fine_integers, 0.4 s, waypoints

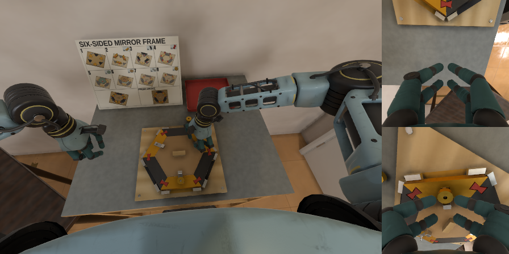R 385 -50 45, -7 15 -99, -91 -42 0, 26, tips 18 -21 109, 19 21 110, -19 21 109, -19 -21 109. L 340 291 140, 0 0 -100, -100 -1 0, 7, tips 19 12 131, 19 -11 131, -19 -12 131, -19 11 131. Base. Head -5 58. Camera 122 -4 587, 53 -5 -85, -9 -100 0
38546,-4966,4548,-25691,16362,2128,2616,1845,-2113,10942,1857,2123,10955,-1857,2104,10920,-1857,-2090,10934,34044,29061,14008,22351,-22064,53,697,1863,1194,13135,1857,-1123,13077,-1857,-1156,13082,-1857,1119,13095,0,0,0,-882,10118

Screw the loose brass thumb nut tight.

38617,-5042,4166,-25770,16338,2041,1711,1844,-1604,10937,1857,1622,10956,-1857,1604,10921,-1857,-1584,10934,34051,29005,14025,22352,-22063,53,726,1862,1190,13138,1857,-1160,13090,-1857,-1192,13095,-1857,1156,13108,-2,7,-1,-880,10118
